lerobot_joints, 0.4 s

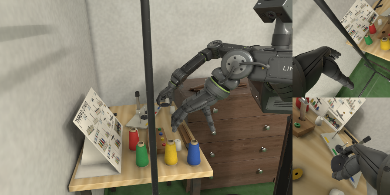R joints 99 56 -123 102 60 -35 49, 562 -251 96, 0 0 -100, 96 27 0, 51, tips 13 7 105, 20 70 106, 5 71 105, -8 35 50, -18 34 46. L joints 52 118 -41 127 100 -56 20, 369 422 318, 0 0 -100, -100 0 0, 81, tips 13 10 103, 18 -89 104, 3 -90 105, -11 -90 102, -24 -88 86. Torso joints 682. Base. Camera 358 949 605, 24 -90 -35, -97 -24 -6
{"right_j1.pos": 99.5, "right_j2.pos": 56.3, "right_j3.pos": -122.8, "right_j4.pos": 101.9, "right_j5.pos": 59.9, "right_j6.pos": -34.7, "right_j7.pos": 49.1, "right_grip.pos": 63, "right_thumb_x.pos": 12.6, "right_thumb_y.pos": 7.1, "right_thumb_z.pos": 104.6, "right_index_x.pos": 19.7, "right_index_y.pos": 69.9, "right_index_z.pos": 105.6, "right_middle_x.pos": 5.2, "right_middle_y.pos": 71.0, "right_middle_z.pos": 105.0, "right_ring_x.pos": -8.3, "right_ring_y.pos": 34.6, "right_ring_z.pos": 50.3, "right_little_x.pos": -18.1, "right_little_y.pos": 33.7, "right_little_z.pos": 45.9, "left_j1.pos": 52.4, "left_j2.pos": 117.6, "left_j3.pos": -40.9, "left_j4.pos": 126.6, "left_j5.pos": 100.1, "left_j6.pos": -56.3, "left_j7.pos": 20.0, "left_grip.pos": 100, "left_thumb_x.pos": 12.6, "left_thumb_y.pos": 10.3, "left_thumb_z.pos": 103.3, "left_index_x.pos": 17.8, "left_index_y.pos": -89.0, "left_index_z.pos": 104.3, "left_middle_x.pos": 3.3, "left_middle_y.pos": -89.5, "left_middle_z.pos": 105.3, "left_ring_x.pos": -10.6, "left_ring_y.pos": -90.1, "left_ring_z.pos": 102.1, "left_little_x.pos": -23.7, "left_little_y.pos": -87.9, "left_little_z.pos": 85.8, "t1.pos": 682.1, "forward.pos": 0.0, "left.pos": 0.0, "turn_left.pos": 0.0}

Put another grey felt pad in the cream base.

{"right_j1.pos": 95.9, "right_j2.pos": 53.4, "right_j3.pos": -117.8, "right_j4.pos": 75.7, "right_j5.pos": 92.7, "right_j6.pos": -31.6, "right_j7.pos": 10.3, "right_grip.pos": 44, "right_thumb_x.pos": 12.7, "right_thumb_y.pos": 13.5, "right_thumb_z.pos": 104.4, "right_index_x.pos": 20.1, "right_index_y.pos": 67.4, "right_index_z.pos": 105.5, "right_middle_x.pos": 5.3, "right_middle_y.pos": 67.5, "right_middle_z.pos": 104.5, "right_ring_x.pos": -8.3, "right_ring_y.pos": 34.7, "right_ring_z.pos": 50.0, "right_little_x.pos": -17.9, "right_little_y.pos": 33.8, "right_little_z.pos": 46.0, "left_j1.pos": 52.4, "left_j2.pos": 117.5, "left_j3.pos": -40.4, "left_j4.pos": 126.3, "left_j5.pos": 100.4, "left_j6.pos": -56.8, "left_j7.pos": 19.9, "left_grip.pos": 100, "left_thumb_x.pos": 12.6, "left_thumb_y.pos": 10.3, "left_thumb_z.pos": 103.3, "left_index_x.pos": 17.8, "left_index_y.pos": -89.0, "left_index_z.pos": 104.3, "left_middle_x.pos": 3.3, "left_middle_y.pos": -89.5, "left_middle_z.pos": 105.3, "left_ring_x.pos": -10.6, "left_ring_y.pos": -90.1, "left_ring_z.pos": 102.1, "left_little_x.pos": -23.7, "left_little_y.pos": -87.8, "left_little_z.pos": 85.8, "t1.pos": 679.3, "forward.pos": -0.1, "left.pos": 0.0, "turn_left.pos": 0.0}
